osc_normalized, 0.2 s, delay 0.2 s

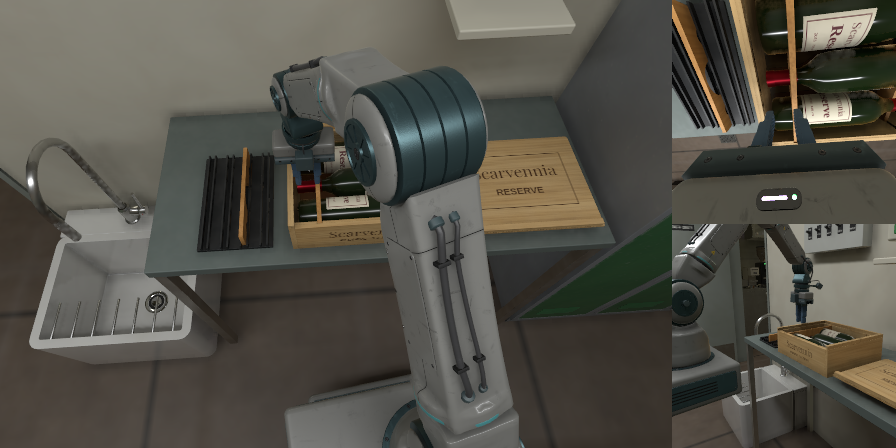R 588 110 140, -4 1 -100, -13 -99 0, 27. Base. Camera 108 137 824, 47 -8 -88, -19 -98 -1

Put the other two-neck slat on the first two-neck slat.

[0.009, 0.276, -0.083, 0.001, -0.011, 0.000, 0.34, 0.000, 0.000, 0.000]
